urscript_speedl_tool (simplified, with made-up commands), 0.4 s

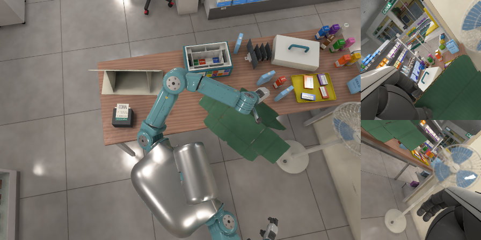R 465 1365 -172, 11 98 13, 63 -18 75, 60, tips 15 9 124, 21 84 125, 4 84 126. L 361 1005 406, 13 99 11, -73 17 -66, 0, tips 16 -40 124, 23 -53 125, 4 -52 125. Base. Camera 2278, 0 96 30, 100 0 0

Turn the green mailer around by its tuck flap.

right: speedl(in_tool([0.000, 0.000, 0.000, 0.00, 0.00, 0.00]), a=5)
right: rq_move(95)
right: set_thumb([0.000, 0.000, 0.000])
right: set_index([0.000, 0.000, 0.000])
right: set_middle([0.000, 0.000, 0.000])
left: speedl(in_tool([0.000, 0.000, 0.000, 0.00, 0.00, 0.00]), a=5)
left: rq_move(255)
left: set_thumb([0.000, 0.000, 0.000])
left: set_index([0.000, 0.000, 0.000])
left: set_middle([0.001, 0.006, -0.003])
set_base([0.058, -0.165, 0.480])
